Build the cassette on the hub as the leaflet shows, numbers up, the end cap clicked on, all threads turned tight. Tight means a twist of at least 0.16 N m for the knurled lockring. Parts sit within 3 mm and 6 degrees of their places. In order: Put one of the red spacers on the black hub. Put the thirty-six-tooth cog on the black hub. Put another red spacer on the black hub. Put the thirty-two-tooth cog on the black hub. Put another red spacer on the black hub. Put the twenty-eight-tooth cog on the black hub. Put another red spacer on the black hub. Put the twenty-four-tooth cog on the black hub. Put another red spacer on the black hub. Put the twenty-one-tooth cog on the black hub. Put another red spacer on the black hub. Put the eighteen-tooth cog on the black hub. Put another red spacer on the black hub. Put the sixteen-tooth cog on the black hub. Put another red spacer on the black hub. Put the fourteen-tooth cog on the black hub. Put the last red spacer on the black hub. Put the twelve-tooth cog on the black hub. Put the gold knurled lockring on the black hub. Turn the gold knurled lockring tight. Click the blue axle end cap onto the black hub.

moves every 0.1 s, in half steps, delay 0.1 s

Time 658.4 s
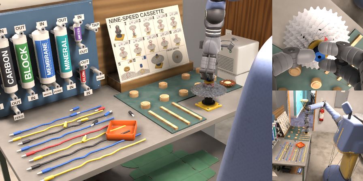C524 R568643593494600495459493409004t500485658i515510659m485512660e677545574

R501508498
R501512498
R501512498
hold
hold
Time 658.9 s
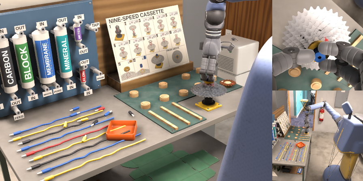C524 R568644593494600495459493409004t500485657i515510659m485513659e677546574

R501498498e501496498
R501490498
R501488498
hold
Ri500493497m500489494
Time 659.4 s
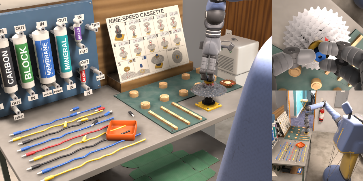C524 R568644593494600495459493409004t500485658i515511660m485513660e677545574

R499492496
Rt500506497i500495497m500492495
R499496497t500502499i500498499m500497498
R499498497t500499500i500501500m500501500
Rt500498500i500503500m500503500
Rt500497500i500504500m500504500
R501488498t500496500i500505500m500505500
R501474498t500488500i500514499m500513499
